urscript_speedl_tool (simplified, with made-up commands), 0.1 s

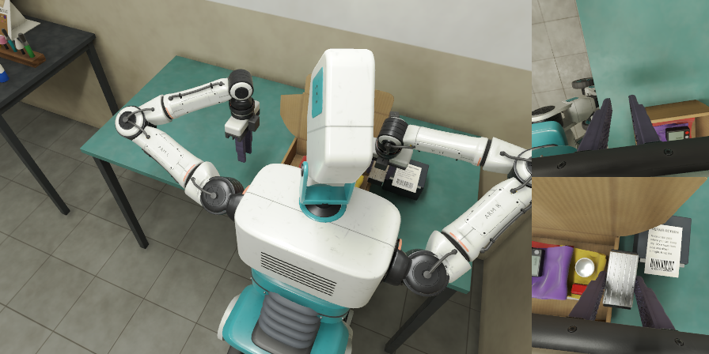R 355 877 738, 15 94 31, 90 0 -43, 48. L -60 840 778, 0 100 0, 41 0 91, 30. Base. Camera 1018, 0 77 63, 100 -1 0

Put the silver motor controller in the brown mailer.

right: speedl(in_tool([-0.018, -0.189, 0.002, 0.00, -0.02, -0.07]), a=5)
right: rq_move(172)
left: speedl(in_tool([0.000, 0.000, 0.000, 0.00, 0.00, 0.00]), a=5)
left: rq_move(196)
set_base([0.000, 0.000, 0.00])
